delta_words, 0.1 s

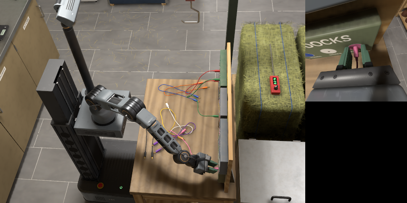R 140 1712 854, 85 52 -10, -12 0 -99, 27. Base. Camera 1812, -8 79 60, 99 10 0

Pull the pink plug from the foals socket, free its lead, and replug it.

R right 0 tipaway 0 close 27 B500500500
